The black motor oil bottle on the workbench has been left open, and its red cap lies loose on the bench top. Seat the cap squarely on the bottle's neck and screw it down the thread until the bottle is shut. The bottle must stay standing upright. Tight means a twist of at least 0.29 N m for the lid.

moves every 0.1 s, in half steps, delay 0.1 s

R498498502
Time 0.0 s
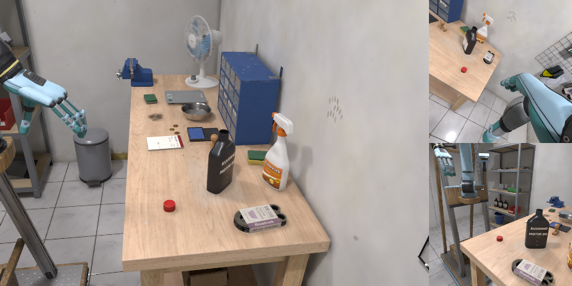C530 R419597419500600500598500518096t515488623i521606624m504606625r487607622l472604602e328518475

R506508508500496500500t500503501i500497501m500496500r500496500l500497501
R518526520500492500500t500507501i500493501m500493500r500493500l500495503
R537550537500484500500t500510501i500490501m500490500r500490500l500493504
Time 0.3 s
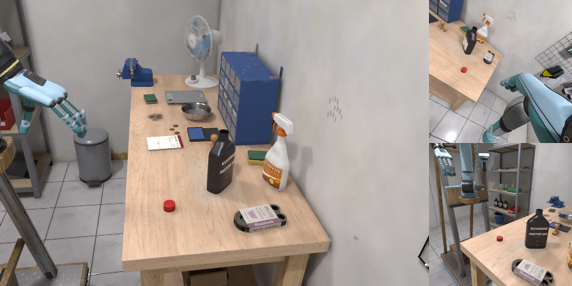C530 R419597419500600500598500519096t515489624i521604625m504604625r488604622l472602603e329518474

R555572553500476500500t500511500i500490500m500489500r500490500
R567588563500470500500t500505500i500497500m500495500r500494500l501495502
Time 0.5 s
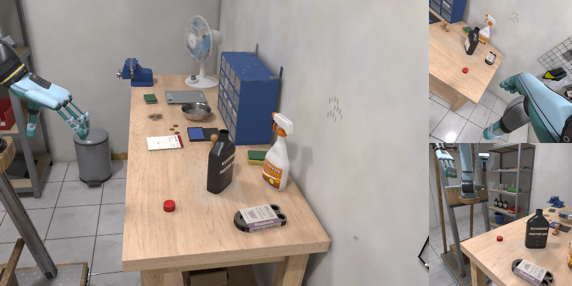C530 R422601422500600500597500523085t515497624i521596626m504598625r488598622l472598606e332518472

R575596571500466500500t500510501i500495501m500497500r500494500l501495502
R579596573500466498500t500502500i500499500m500499500r500499500l500501500
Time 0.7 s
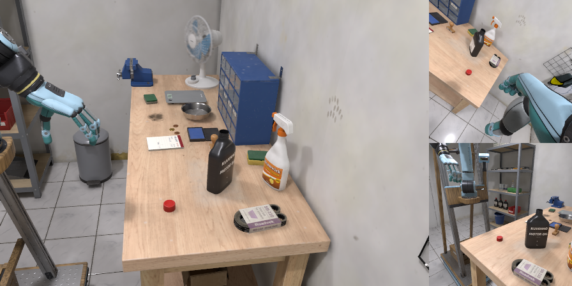C530 R429610428499600500594501533077t515502625i521593626m504593625r488593622l473594607e338518470

R579596577500466498500t500502500i500497500m500496500r500497500l500499501
R581594577500466498500l500497501
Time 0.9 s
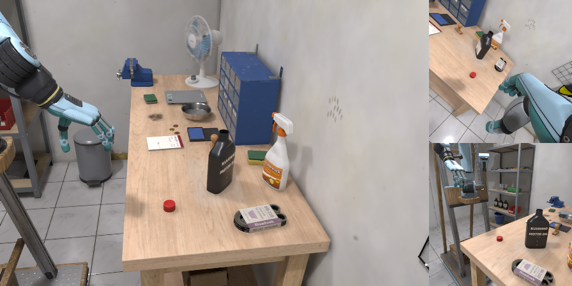C530 R436618434500600500591500542073t515504625i521591626m504592625r488592622l472595607e345519467

R581592579500466500500t500507500i500498500m500498500
R583590579500466500500t501521499i500491500m500496500
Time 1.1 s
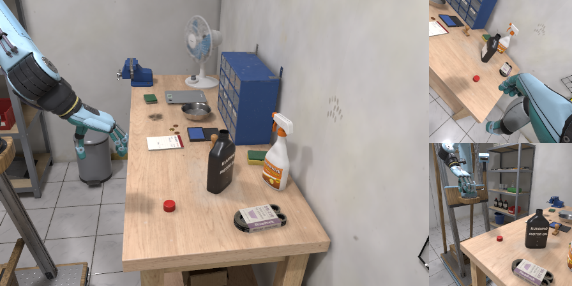C530 R441624439500600500588500548071t515504625i521591626m504590625r488590622l473592608e354520465

R585588582500466498500t500499500i500499500m500499500
R585586582500466498500
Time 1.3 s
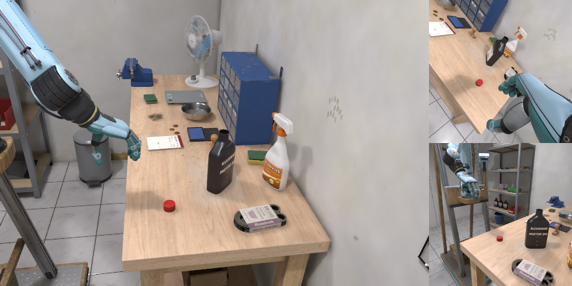C530 R447631445499600500583501556056t516516625i521586626m504588625r488590622l473591608e362523463

R587586584500466498500
R585586582500466498500m500501500
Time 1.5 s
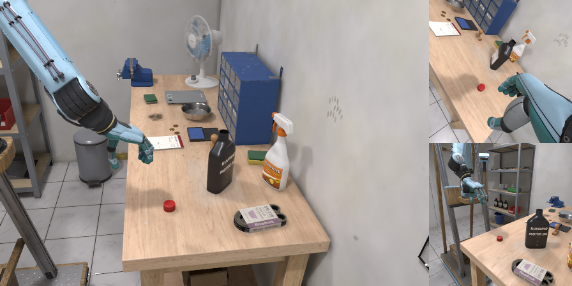C530 R454638451500600500577500564067t515507625i521589626m504589625r488590622l473591608e371526461

R583590579500466498500
R579596575500466498500
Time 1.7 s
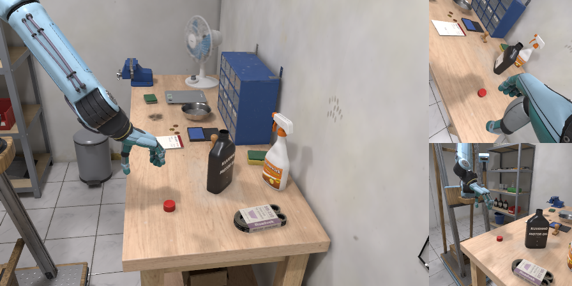C530 R463646459500600500569500572070t515505625i521589626m504589625r488590622l473591608e380530460

R573602571500466500500
R563606561500468500500
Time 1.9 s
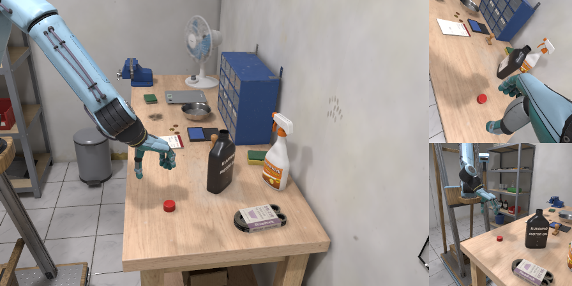C530 R469654464500600500562500578070t515504625i521589626m504589625r488590622l473591608e389536459

R549608549500470500500
R533596535500474498500
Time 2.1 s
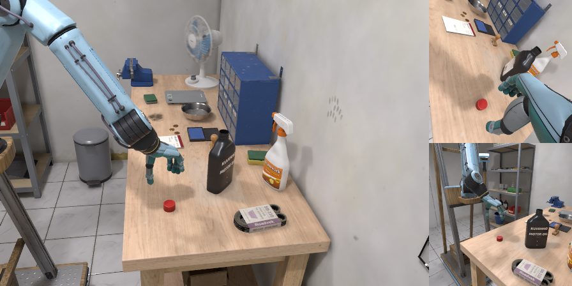C530 R472661468499600500557501582070t515504625i521589626m504589625r488590622l473591608e398542458

R518576520500480498500
R508548510
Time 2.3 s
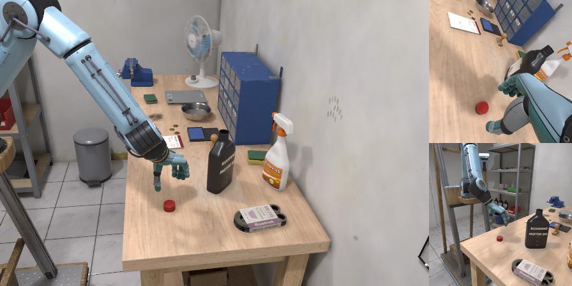C530 R476670471500600500549501587070t515504625i521589626m504589625r488590622l473591608e403547456

hold
R500510502
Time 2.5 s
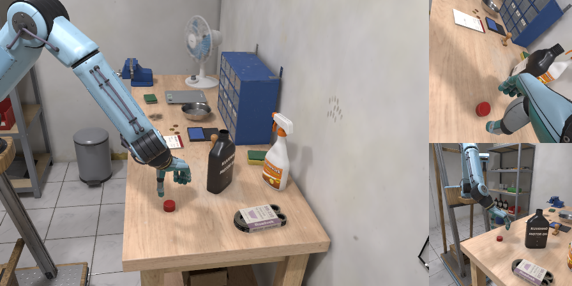C530 R476673471500600500548501588070t515504625i521589626m504589625r488590622l473591608e405549455

R498500502500498500500
hold
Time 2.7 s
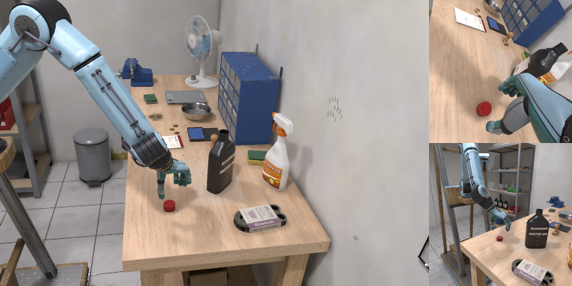C530 R476673471500600500547500588070t515504625i521589626m504589625r488590622l473591608e405549455

R498498500
Rt500499500i500502500l500499501
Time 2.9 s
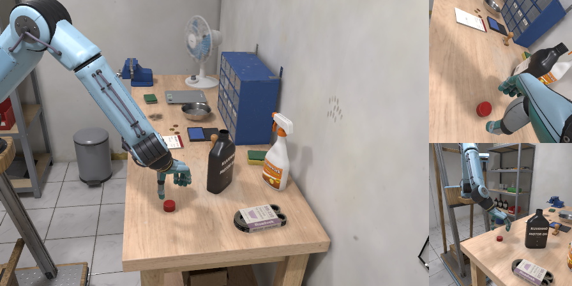C530 R476673471500600500547501588070t515504625i521589626m504589625r488590622l473591608e405549455

R498512500t500503500i500498500m500496500r500496500l500493501
R496530502t500506500i500494500m500493500r500493500l500490501
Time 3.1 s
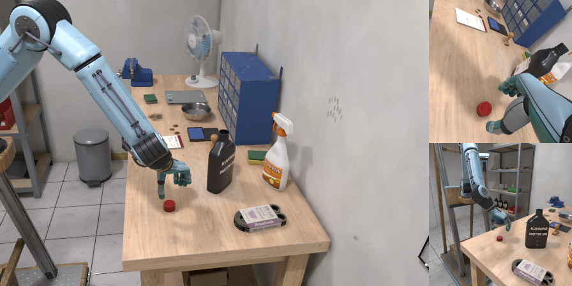C530 R476674471500600500547501588071t515504625i521590626m504589625r488590622l472591609e406550455

R494556504t500509500i500490500m500490500r500490500l500490500
R494578504t500510500i500490500m500489500r500489500e536546479
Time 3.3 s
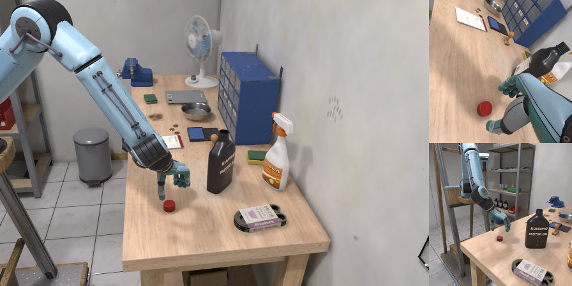C530 R476676471500600500547501588062t515508625i521586626m504584625r488585622l473582611e407552454

R494580502t500510500i500490500m500489500r500489500l500495499e536548479
R496568502t500510500i500490500m500489500r500489500l500493500e532544481
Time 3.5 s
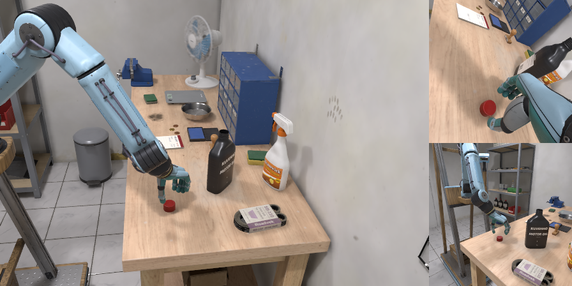C530 R476682471499600500547501588049t515514625i521579626m504577625r488578622l473579609e410556452

R496544502t500510500i500494500m500495500r500495500l500496500e520530486
Rt500503500i500494500m500495500r500495500l500496500e510516492
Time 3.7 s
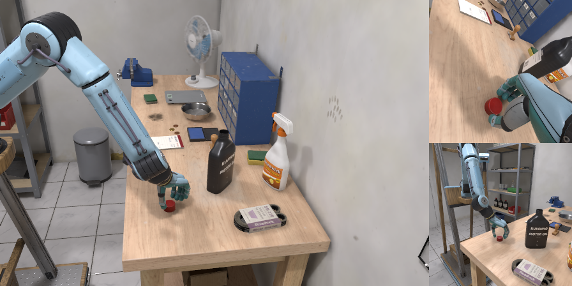C530 R475689472499600500547501588036t515521625i521572626m504570625r488570622l473573609e412559451

Rt500501499i500497499m500499499r500496500l500494500
R498502500t501506498i500494499m500497499r500495500l500494500
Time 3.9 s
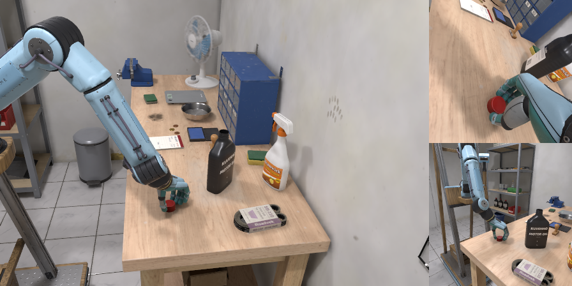C530 R475690472500600500547500588035t515521625i521571626m504570626r488569622l473572609e413559451

Rt501513497i500493498
Rt501514497m500497499
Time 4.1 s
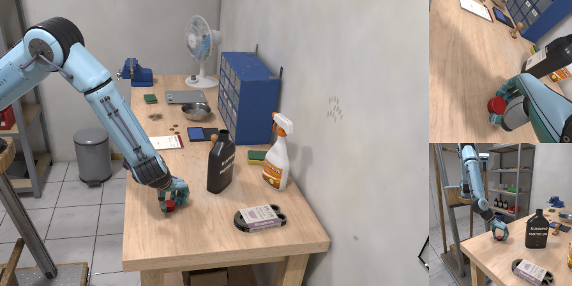C530 R475690472500600500547500588034t515521624i521570625m504569625r488566622l472568609e413559451

Rt501514497i499492498m500496499r500499500l500498500
Rr500499500
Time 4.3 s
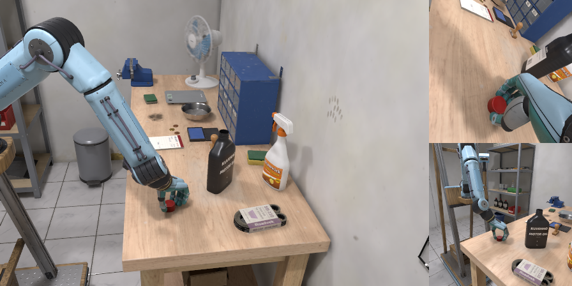C530 R475690472500600500547500588033t515522624i521570625m504569625r488565622l472567609e413559451

hold
hold
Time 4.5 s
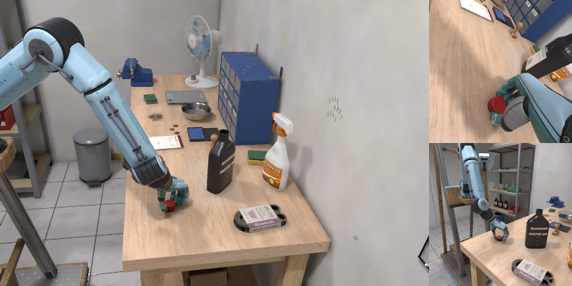C530 R475690472500600500547500588033t515522624i521570625m504569625r488564622l472566609e413559451

hold
R498476500500496500500
R500448502500492500500
R506408508500484498500
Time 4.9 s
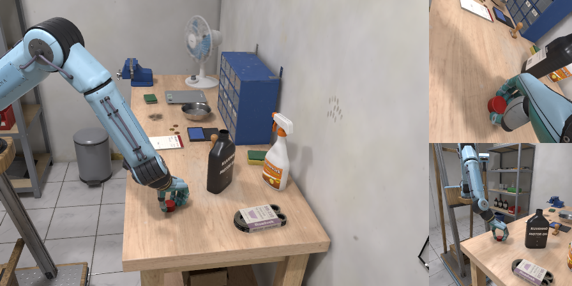C530 R475689471500600500546500589033t515522624i521570625m504569625r488564622l472566609e412558451

R512380514500478500500e463444543
R520362518500474500500e461444547
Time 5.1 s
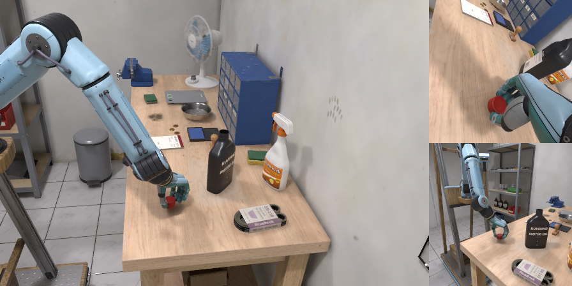C530 R476682472500600500542500591033t515522624i521570625m504569625r488564622l472566609e409554454

R526356524500474500500e463450547
R531356529500474500500e467460541
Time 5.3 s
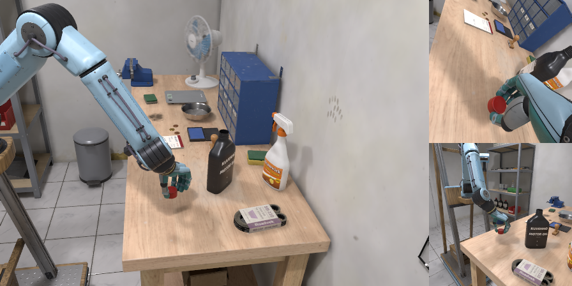C530 R478671473500600500536500593033t515522624i521570625m504569625r488564622l472566609e406549458

R535358533500474500500e475470538
R539360537500474502500
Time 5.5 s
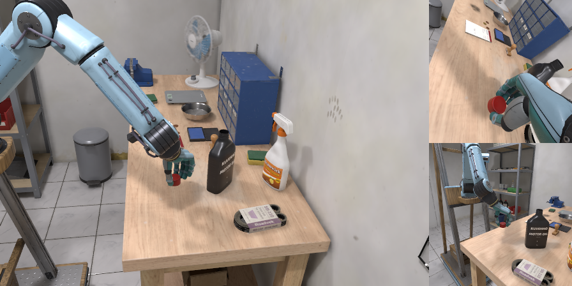C530 R481660476501600500529500596033t515522624i521570625m504569625r488564622l472566609e404547461

R543362539500474502500
R551366545500474502500
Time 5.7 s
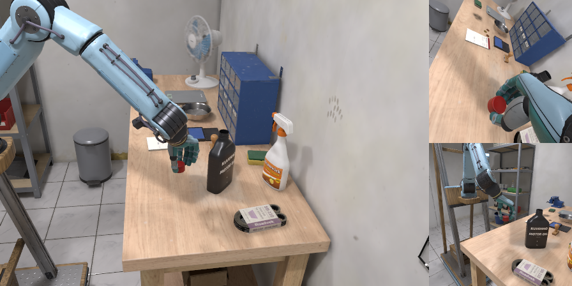C530 R484649478500600500522500598033t515522624i521570625m504569625r488564622l472566609e403545463

R557372549500472500500
R567382557500472500500
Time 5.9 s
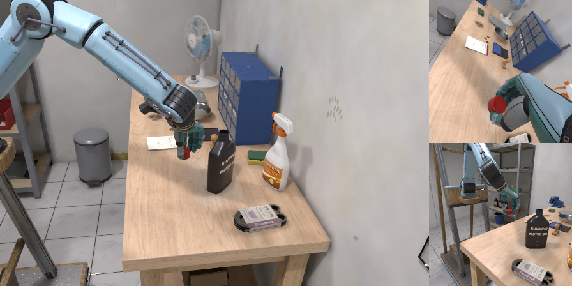C530 R488639482500600500515500599033t515522624i521570625m504569625r488564622l472566609e403546465

R575392563500474500500
R587408574500474500500
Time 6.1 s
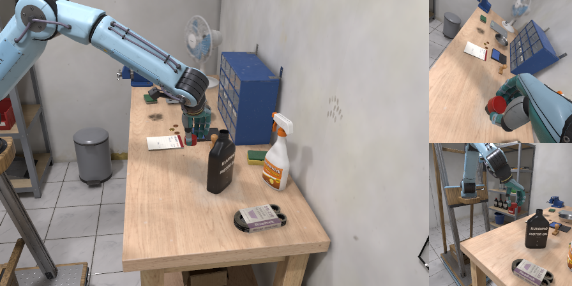C530 R493630486500600500507500600033t515522624i521570625m504569625r488564622l472566609e407549467

R593424578500474500500
R589446576500476500500
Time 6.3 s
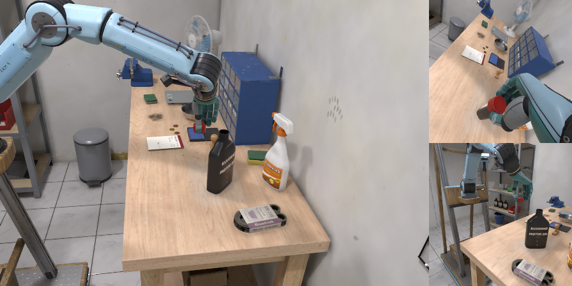C530 R500622491500600500500500600033t515522624i521570625m504569625r488564622l472566609e413555469

R581464569500480500500
R565478557500484500500t500513498m501495499
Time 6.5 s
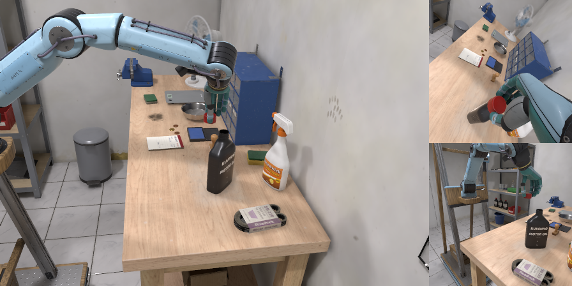C530 R509617499500600500492500600033t515522624i521570625m504569625r488564622l472566609e420565472

R547488543500488500500
R533494531
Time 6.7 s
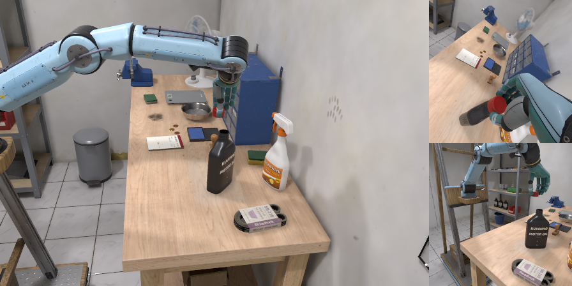C530 R513616502500600500489500599033t515522624i521570625m504569625r488564622l472566609e427576474

R518498518500496500500e556648519
R506502510e542616513
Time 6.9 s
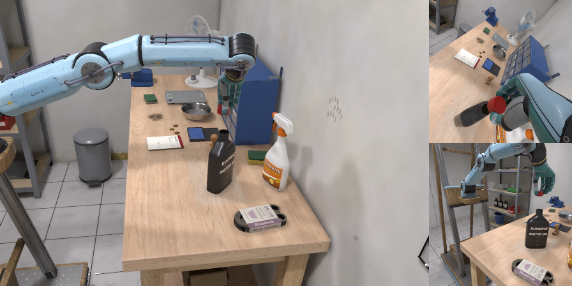C530 R516616504500600500487500599033t515522624i521570625m504569625r488564622l472566609e432587476

R498502506500498500500
hold
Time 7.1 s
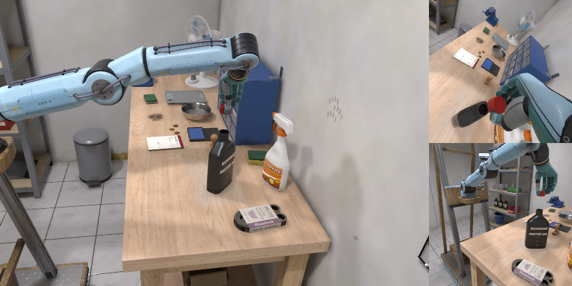C530 R517616505500600500487500599033t515522624i521570625m504569625r488564622l472566609e434594477

hold
hold
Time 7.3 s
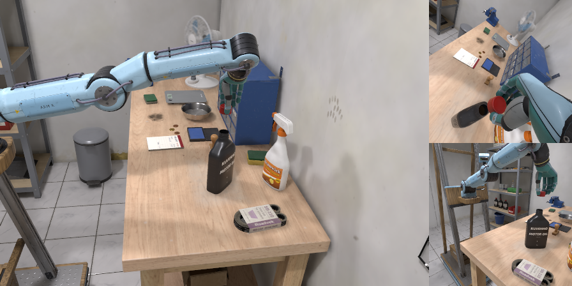C530 R517616505500600500486500599033t515522624i521570625m504569625r488564622l472566609e434595477

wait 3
R496496500
hold
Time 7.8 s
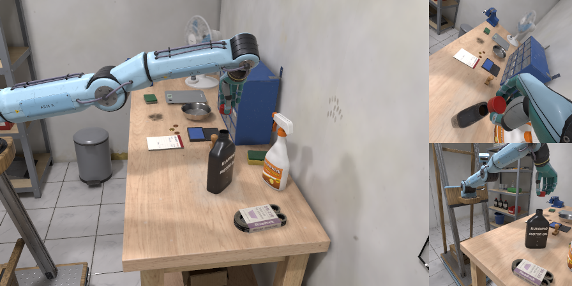C530 R517616505500600500486500599033t515522624i521570625m504569625r488564622l472566609e434595477

hold
R496496500
